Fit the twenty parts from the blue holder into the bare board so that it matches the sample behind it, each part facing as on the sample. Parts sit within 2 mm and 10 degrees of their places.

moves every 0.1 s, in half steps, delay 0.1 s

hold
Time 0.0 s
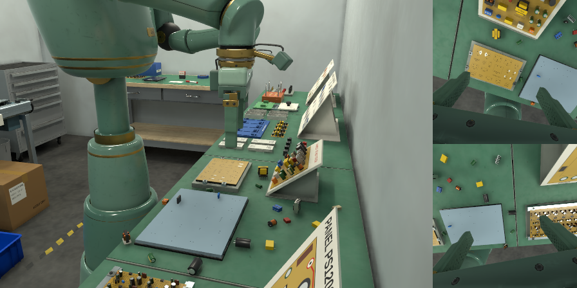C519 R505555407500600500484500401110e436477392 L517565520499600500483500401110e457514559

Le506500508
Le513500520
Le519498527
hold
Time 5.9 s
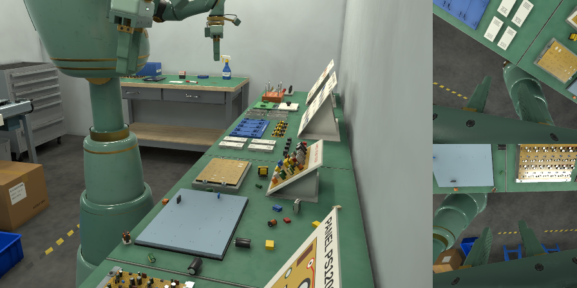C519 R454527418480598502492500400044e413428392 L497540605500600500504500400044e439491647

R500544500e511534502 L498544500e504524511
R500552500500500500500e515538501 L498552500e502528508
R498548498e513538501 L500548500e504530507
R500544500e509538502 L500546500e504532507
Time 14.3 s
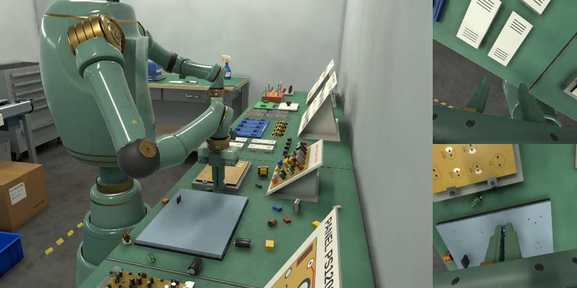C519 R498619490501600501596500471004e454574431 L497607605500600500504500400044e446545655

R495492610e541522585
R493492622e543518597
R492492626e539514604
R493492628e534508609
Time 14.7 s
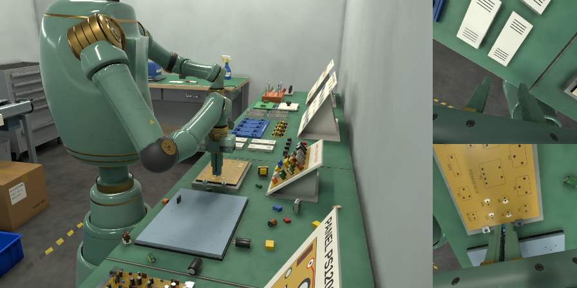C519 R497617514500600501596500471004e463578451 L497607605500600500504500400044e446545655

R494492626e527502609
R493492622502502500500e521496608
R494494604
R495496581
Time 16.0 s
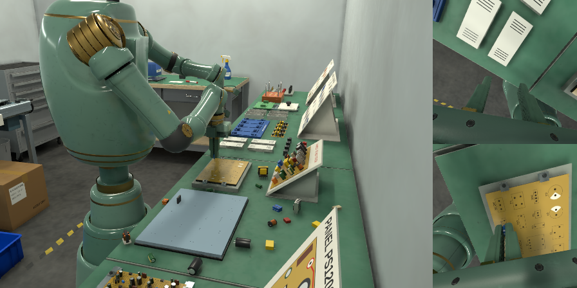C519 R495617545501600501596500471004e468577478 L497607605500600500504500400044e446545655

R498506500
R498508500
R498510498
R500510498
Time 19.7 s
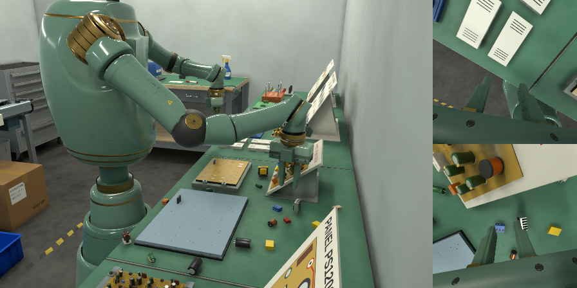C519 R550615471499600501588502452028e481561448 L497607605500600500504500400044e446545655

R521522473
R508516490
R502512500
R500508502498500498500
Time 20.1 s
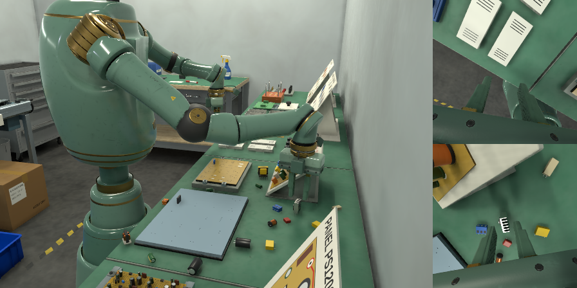C519 R553619467499600501587501451028e483559449 L497607605500600500504500400044e446545655

hold
hold
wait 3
R498500498
R498504498500502500500
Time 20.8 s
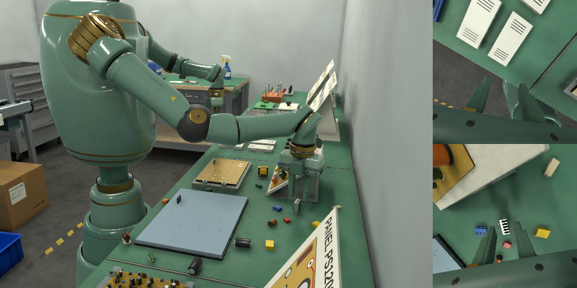C519 R553619468500600500587500451028e483560449 L497607605500600500504500400044e446545655

R500506500
R500508500500502498500
R500508500
R500510498
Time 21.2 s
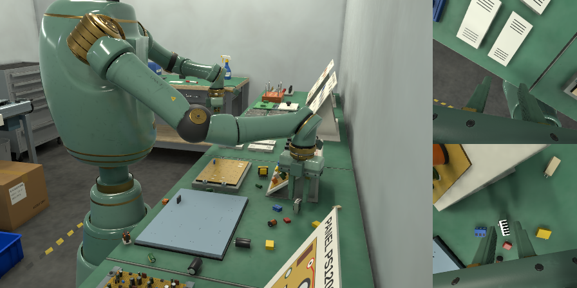C519 R553621467500600500587500450028e482560449 L497607605500600500504500400044e446545655

R500508500
R500508500
R498508500
R498508500
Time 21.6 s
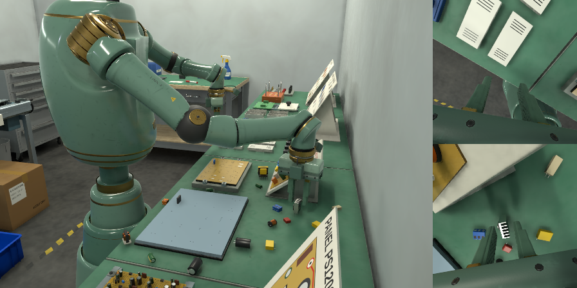C519 R553623467501600500587500450028e482561450 L497607605500600500504500400044e446545655

hold
hold
hold
hold
R500500498500500500479
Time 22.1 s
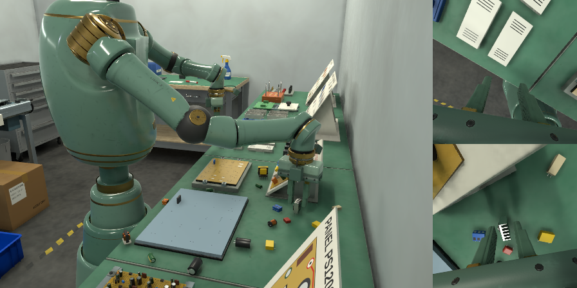C519 R553624468501600500587500450028e482561450 L497607605500600500504500400044e446545655

hold
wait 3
R500498500500500500496
R500498500500500500504
hold
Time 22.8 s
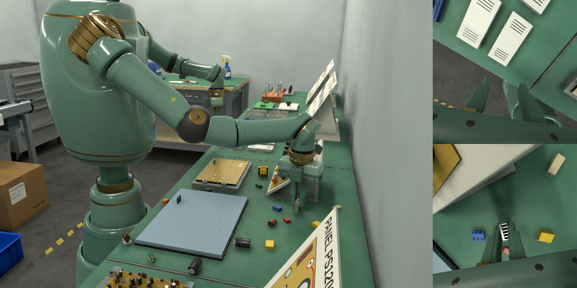C519 R553624467500600500587500450011e482560450 L497607605500600500504500400044e446545655

hold
R498500500
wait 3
R500492500
R497478505
R487448517500498500500
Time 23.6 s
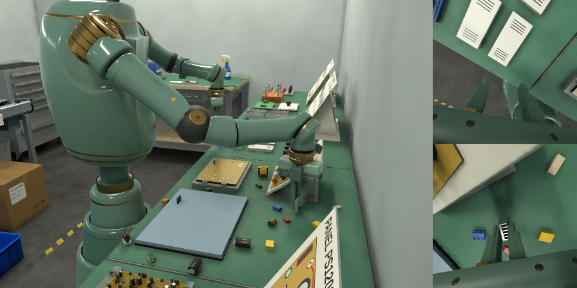C519 R553622468501600500587499450011e482561449 L497607605500600500504500400044e446545655

R477422536500496500500
R462406559500494502500
R448406581500492502500
R442426592500490502500
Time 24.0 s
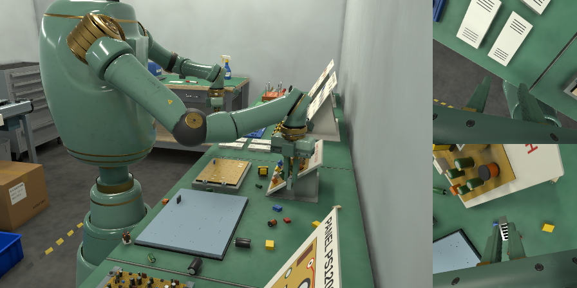C519 R546604479502600500588499453011e480562447 L497607605500600500504500400044e446545655

R439450595501488504500
R437474597501488504500
R437490599500488502500e512494518
R437508599500488502500
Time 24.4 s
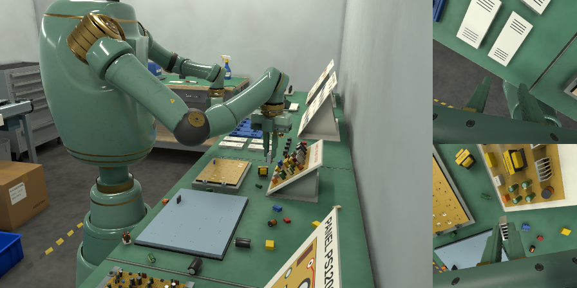C519 R533597499501600500592499461011e481562450 L497607605500600500504500400044e446545655

R437520597500490502500
R437532597500490502500
R441540595500490502500
R450546580500490502500e477534556
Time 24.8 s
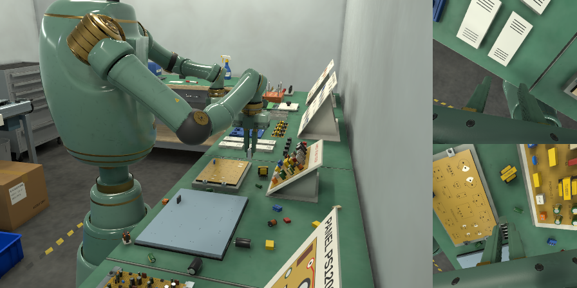C519 R521603519500600499595500468011e481566460 L497607605500600500504500400044e446545655

R462548561502492500500e471532547
R475550536e472528531
R487546517
R497534503
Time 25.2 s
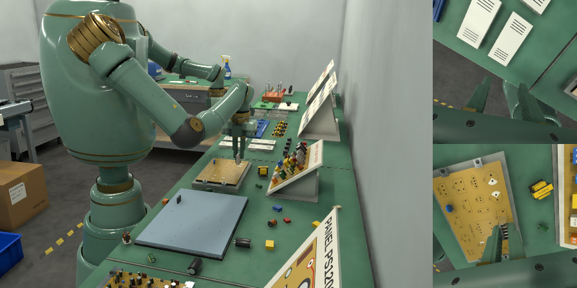C519 R515614528500600500596500471011e475571467 L497607605500600500504500400044e446545655

R500518500
R500508500
R498502500
hold
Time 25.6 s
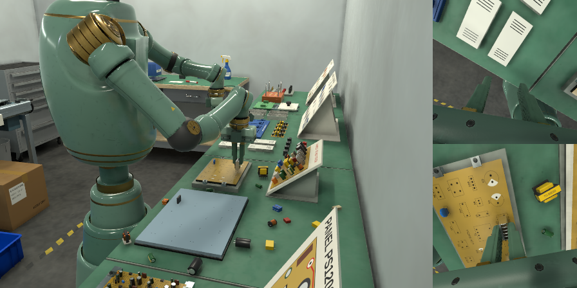C519 R515616528500600500596500471011e474572468 L497607605500600500504500400044e446545655

hold
hold
R500502498498500498500
R500504498498498498500
R500504500
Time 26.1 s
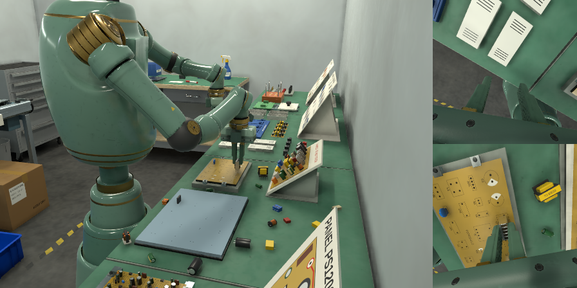C519 R515617528501600499596499472011e474572468 L497607605500600500504500400044e446545655

hold
R500504500
R500506500
R498506500
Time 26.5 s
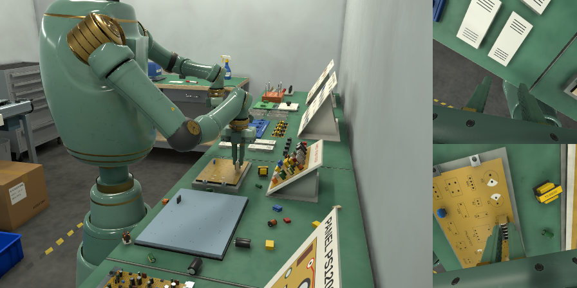C519 R515618528501600499596499472011e474572468 L497607605500600500504500400044e446545655

R498506500
R500504500
hold
hold
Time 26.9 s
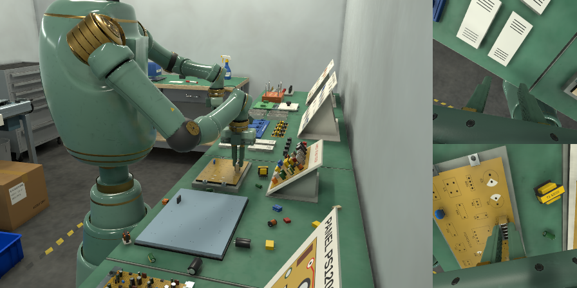C519 R515619528501600499596499472011e474573468 L497607605500600500504500400044e446545655

R500500500500500498527
hold
R500500500500500500500
hold
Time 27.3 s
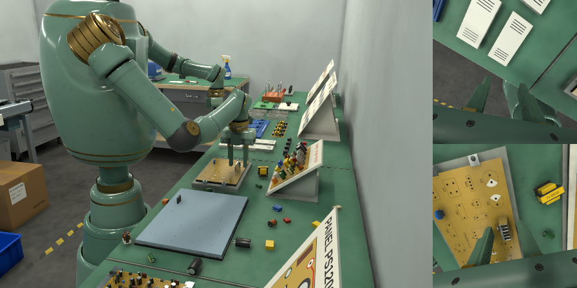C519 R515619528501600499596498472038e474573468 L497607605500600500504500400044e446545655

R498494498
R498486498
R490476490500492500500
R476466474500478500500
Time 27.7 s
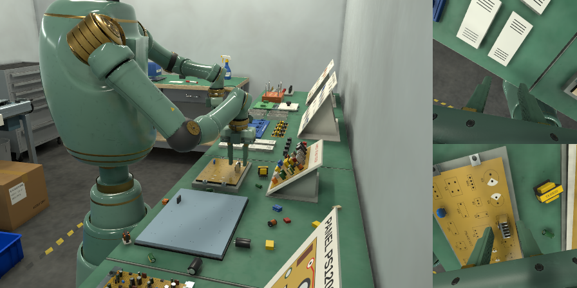C519 R514616527501600499597499474038e474572467 L497607605500600500504500400044e446545655

R455468452500458500500
R434482428498436502500
R420494411498422502500e456512401
R410500405498416502500e441512396
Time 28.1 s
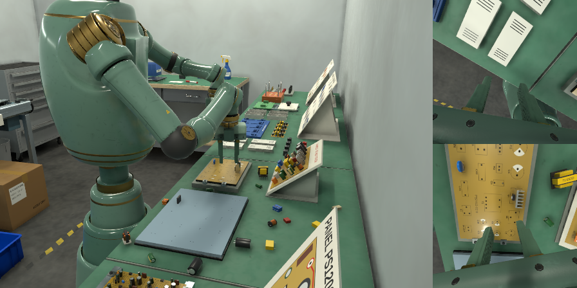C519 R503612514502600500599498515038e469574450 L497607605500600500504500400044e446545655

R408500403499414504500e433504396
R407500401499412504500e426494395
R410500403498414502500e419486399
R410500403498414502500e411476400
